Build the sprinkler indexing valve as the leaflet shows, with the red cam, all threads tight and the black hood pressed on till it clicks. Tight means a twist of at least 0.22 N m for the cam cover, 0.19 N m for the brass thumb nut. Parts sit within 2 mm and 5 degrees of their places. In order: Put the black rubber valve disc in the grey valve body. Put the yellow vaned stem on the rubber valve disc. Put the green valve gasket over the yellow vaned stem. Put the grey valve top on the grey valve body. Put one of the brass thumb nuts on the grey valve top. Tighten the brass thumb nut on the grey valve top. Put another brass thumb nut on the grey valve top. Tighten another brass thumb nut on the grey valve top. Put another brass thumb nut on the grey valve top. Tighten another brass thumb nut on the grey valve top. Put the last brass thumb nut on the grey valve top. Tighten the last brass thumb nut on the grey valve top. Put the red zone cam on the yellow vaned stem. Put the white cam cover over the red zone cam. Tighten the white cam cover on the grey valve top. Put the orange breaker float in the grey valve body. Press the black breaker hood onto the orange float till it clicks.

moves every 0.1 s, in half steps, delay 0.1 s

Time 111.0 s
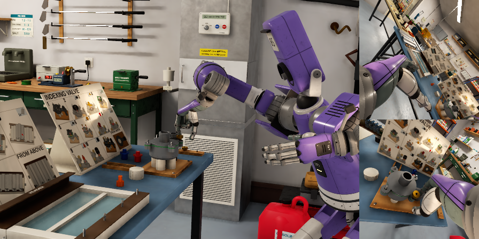C510 R509595669500600500418500558018t516525624i515573626m506544574r490540566e528546728 L571576563431518571569483571096t515512623i521394624m504394625r487393622e684602561

R432504519i499496499
R458502494i500503501e498498493
R471500475i500505501
R480500464t511513500
R519500457t515517500
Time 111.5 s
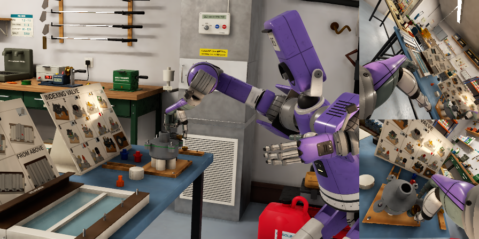C510 R498595669501600500418501558031t505510624i515568625m506544574r490540566e528548730 L571576563431518571568483571096t515512623i521394624m504394625r487393622e684602561

R561502459t512520498
R566500481t502506499
R544498506t498498500
R530502528t496495501i499491499e508496525
R522502538i498484498
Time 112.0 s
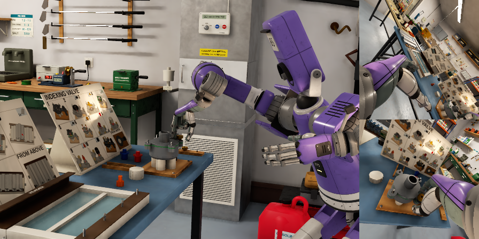C510 R507595664499600500418499558022t517527624i517584626m506544574r490540566e527546724 L570576562431518571568483571096t515512623i521394624m504394625r487393622e684602561

R482500541i499480498
R435498538t499499500i500485498
R431502521i500497500
R458502494i500503501
R471500475t505508500i500505501
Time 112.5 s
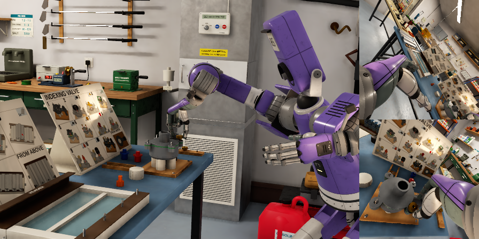C510 R499595672501600500418501558025t509514625i515565625m506544574r490540566e529549732 L571576563431518571568483571096t515512623i521394624m504394625r487393622e684602561

R480500464t510513499
R519502457t514518499i500502500e495484462
R561502461t511520498
R566500481t502505500
R544498506t498497501
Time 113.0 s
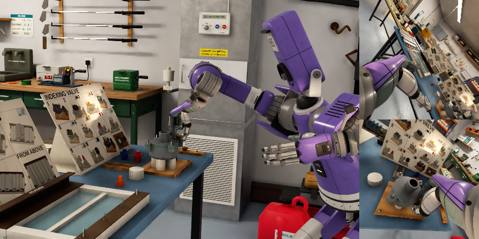C510 R504595663499600500419500558015t519529623i516574626m506544574r490540566e527546724 L570576563431518571568483571096t515512623i521394624m504394625r487393622e684602561

R530502528t496495501i499491499
R522502536t497496500i499484498
R482500541i499481498
R437498538i500485498
R431502521i500495499
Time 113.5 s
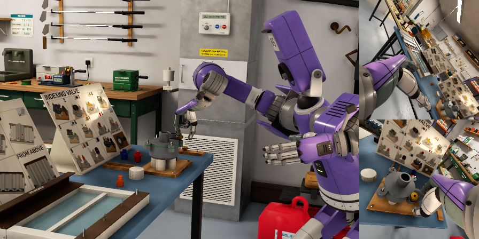C510 R505595671500600500419500558016t515524624i515567625m506544574r490540566e529547730 L571576563431518571568483571096t515512623i521394624m504394625r487393622e684602561

R456502494i500502500e496500491
R471500475t505508500i500505501e493492476
R480500464t510513500e492490465
R519502457t515518500i500503501e493488461
R561502459t511520498
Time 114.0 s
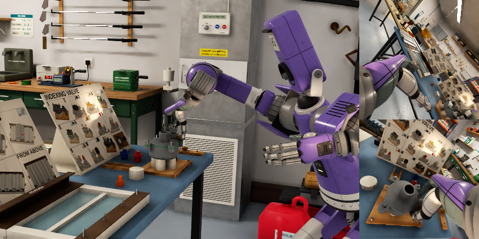C510 R497595667500600500418500558025t513516625i515569625m506544574r490540566e528548728 L571576563431518571568483571096t515512623i521394624m504394625r487393622e684602561

R566498481t502506499
R544498506t498498500
R530502528t496495501i499491499
R522502538i498484498
R482500541i499480497
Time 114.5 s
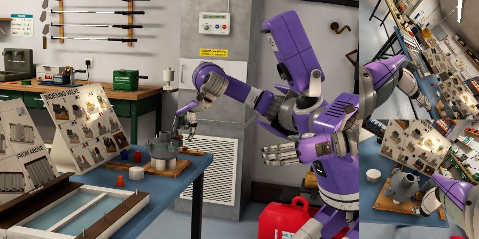C510 R508596667499600500418500558022t516525624i515582627m506544574r490540566e528546726 L570576563431518571569483571096t515512623i521394624m504394625r487393622e684602561

R437500538i500485497
R434502519t500499500i500498500
R458502494i500504501
R471500475t505508499e494492474
R477500466t510512500i500503501
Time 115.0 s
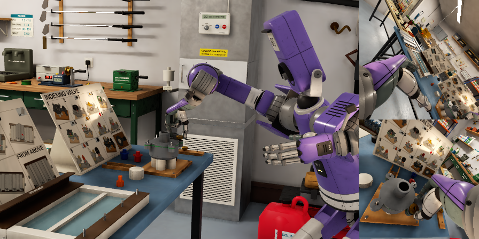C510 R499596671501600500418501558027t505513624i515567625m506544574r490540566e528550731 L571576563431518571568483571096t515512623i521394624m504394625r487393622e684602561

R506500468t515517500
R535500482t512520499
R539500499
R520498511t498499500
R503500511t496495501
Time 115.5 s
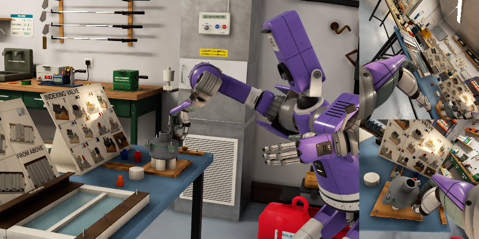C510 R503596667500600500419500558012t520530624i515570626m506544574r490540566e527548726 L571576563431518571569483571096t515512623i521394624m504394625r487393622e684602561

hold
R500500500t498497500
hold
R500500498
R494500490
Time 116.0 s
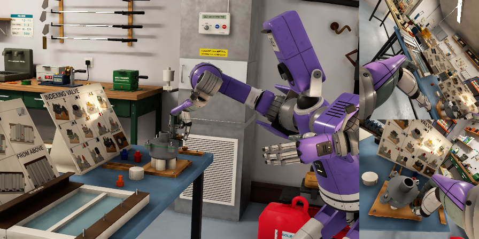C510 R503595668500600500419500558018t515524624i515570626m506544574r490540566e528548728 L571576563431518571568483571096t515512623i521394624m504394625r487393622e684602561

R492500484
R508500475
R529500474
R533500490
R531502509i500495499e506490510
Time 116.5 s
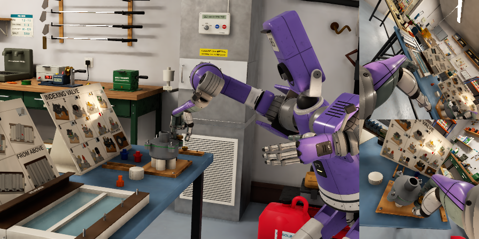C510 R505595663499600500419500558022t515524624i515578627m506544574r490540566e527547723 L571576563431518571568483571096t515512623i521394624m504394625r487393622e684602561

R528502527i499488498e508496527
R524502539i499484498e510500535
R482500541i500479497
R437500538i501484497
R434502519i500494499
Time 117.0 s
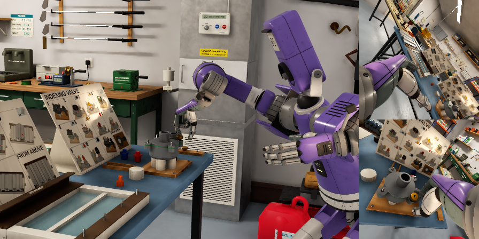C510 R505595670500600500419500558016t515524624i516566624m506544574r490540566e529547730 L571576563431518571568483571096t515512623i521394624m504394625r487393622e684602561

R458502496i500504501
R473500475t505509500i500507502
R480502464t509513500
R518502459t513518500
R559502461t509519498i499501500
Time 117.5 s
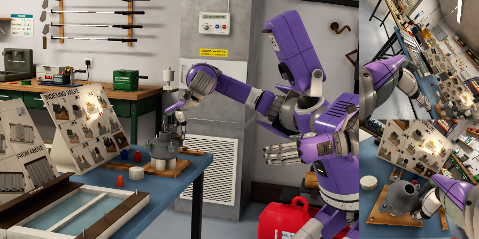C510 R497596667500600500418500558024t513517625i516569625m506544574r490540566e527549728 L571576562431518571568483571096t515512623i521394624m504394625r487393622e684602561

R566500481t502505499e502482482
R544498506t498497500e505490505
R531502526i499491499e507498524
R522502536i499484498
R480500540t499498500i501480498
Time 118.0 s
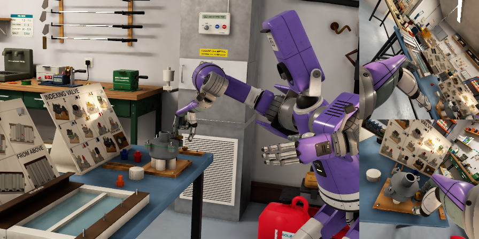C510 R508596667499600500418500558022t516525624i514581626m506544574r490540566e527547726 L570576563431518571569483571096t515512623i521394624m504394625r487393622e684602561

R435500538i501485498
R434502519i500497500
R458500494i500504501
R471498475t505509500
R480500464t510513500
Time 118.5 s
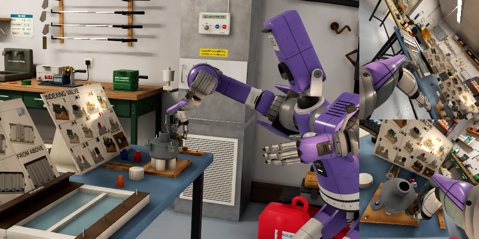C510 R499596671501600500418501558028t506512624i515567625m506544574r490540566e528550731 L571576563431518571568483571096t515512623i521394624m504394625r487393622e684602561

R519500457t513518500i499502500e493488461
R561502459t510520498e497482462
R564498480t502506499e501486480
R544498506t498498500e504492507
R530502528t496495501i499490499
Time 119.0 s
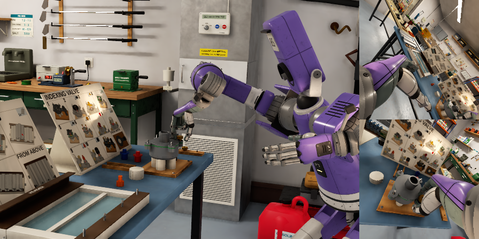C510 R506596663499600500418499558018t518529624i516581626m506544574r490540566e527547723 L570576562431518571568483571096t515512623i521394624m504394625r487393622e684602561

R522502538i499484499
R480500540i501480498
R436500536t500499500i502485498
R434502519t500499500i500498500
R458500494i499504501
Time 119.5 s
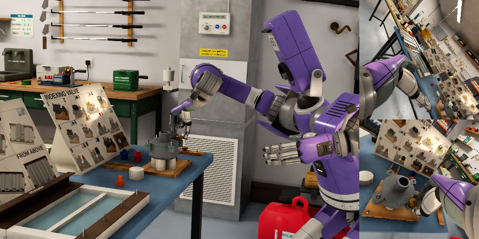C510 R501596672501600500419500558019t512519625i516564624m506544574r490540566e529549732 L571576563431518571568483571096t515512623i521394624m504394625r487393622e684602561

R471498475t505508500i499506501
R480500464t510513499
R519500457t514518499e494486466
R561502459t510520498e497482462
R569498479t502506499
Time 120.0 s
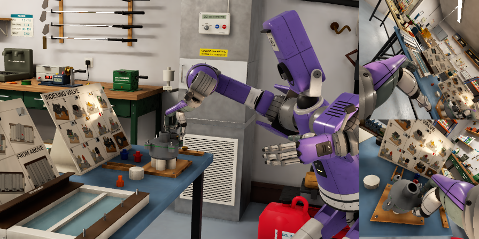C510 R500596665500600500419500558017t517525624i515569626m506544574r490540566e527549726 L570576563431518571568483571096t515512623i521394624m504394625r487393622e684602561

R544498506t497498501
R530502528t496495501i499490499
R522502538i499484498
R480500540i500480498
R435500538i501485497
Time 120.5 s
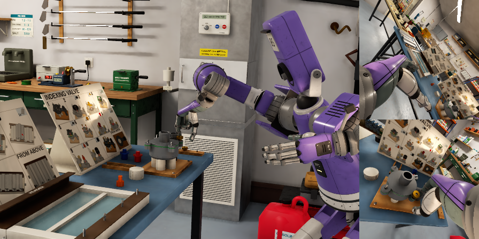C510 R509596669500600500418500558018t515525624i515572626m506544574r490540566e528548728 L571576563431518571569483571096t515512623i521394624m504394625r487393622e684602561

R434502519t500499500i500496499
R460500495i500504501
R471500475t505508499e493492476
R480500464t510512500
R519500457t514517499i499502500
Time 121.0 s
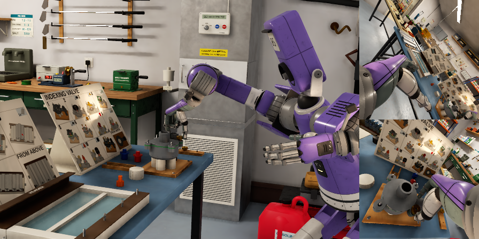C510 R498596669501600500418500557031t505510624i515568625m506544574r490540566e528550730 L571576563431518571568483571096t515512623i521394624m504394625r487393622e684602561

R559502459t513520499
R565500479t503507499
R542498506t498498500
R531500526t496495501i500491499
R522500538i499484499
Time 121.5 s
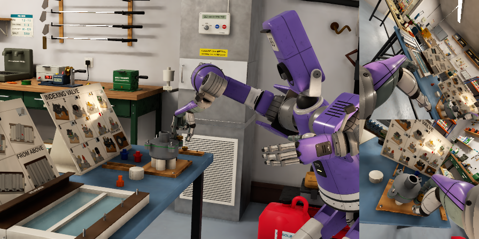C510 R507596664499600500418499558022t517527624i516584626m506544574r490540566e526548724 L570576562431518571568483571096t515512623i521394624m504394625r487393622e684602561

R483500543i499480498e512506546
R437500538i501484498e509512539
R434502519i500496499e503508515
R458502494i500503501
R471500475t505509499i500505501
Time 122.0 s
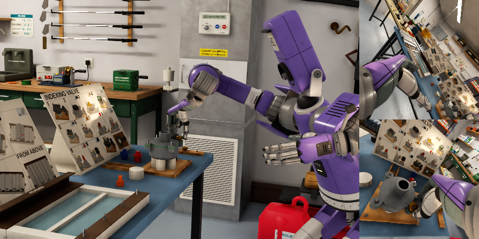C510 R499596672501600500418501558025t509514625i515564624m506544574r490540566e528550732 L571576563431518571568483571096t515512623i521394624m504394625r487393622e684602561

R477502468t509514499
R506500468t515517500i499502500
R534500479t516521499
R537500499t508515498
R522498511t499500500i500501500
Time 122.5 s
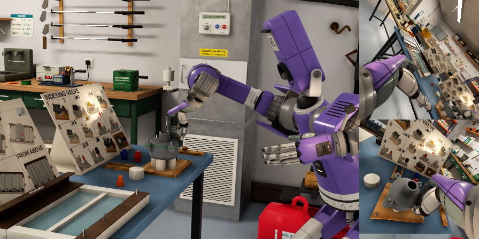C510 R501596666500600500419500558013t519528624i515569625m506544574r490540566e527549726 L570576562431518571568483571096t515512623i521394624m504394625r487393622e684602561

R508500510t496495501
R501502504t494493501
hold
Rt499498500
R500500500500492500500
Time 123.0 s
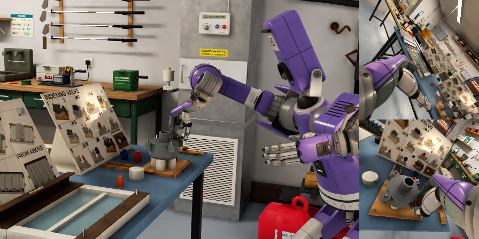C510 R503596668500600500419500558018t515524624i515570625m506544574r490540566e527549728 L571576563431518571568483571096t515512623i521394624m504394625r487393622e684602561

R498500500500456500500e512504538
R500500500498418500500
R501500502500396500500
R500500502500398500500e536534591
R498500500500436502500
